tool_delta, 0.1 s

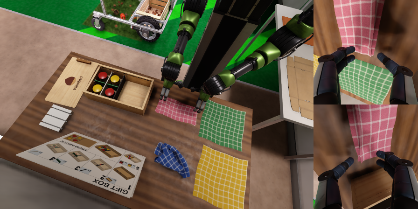R 104 766 414, -11 95 -29, -33 -31 -89, 52, tips 0 -37 145, 12 33 147, -12 33 146. L 300 765 344, -11 95 -29, 33 31 89, 52, tips 0 36 145, 12 -33 146, -12 -33 147. Base. Camera 813, 6 91 41, 100 -7 0

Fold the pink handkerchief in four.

R509507492503499513498t500502500i500500500m500500500 L478495492499500499499t500499500i500500500m500500500 B500500500
